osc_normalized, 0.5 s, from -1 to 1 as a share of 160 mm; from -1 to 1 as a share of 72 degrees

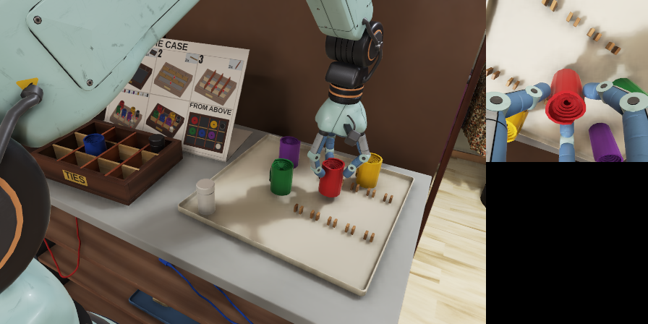R 580 -110 82, 0 0 -100, 4 100 0, 44, tips 0 -30 147, 25 15 147, -27 15 146. Base. Camera -65 -249 488, 75 40 -53, 48 -88 1

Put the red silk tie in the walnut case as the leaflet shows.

[-0.049, 0.349, 0.445, 0.002, 0.002, -0.249, 0.42, 0.000, 0.000, 0.000, 0.000, 0.000, 0.000, 0.008, -0.004, 0.001, 0.000, 0.000, 0.000]
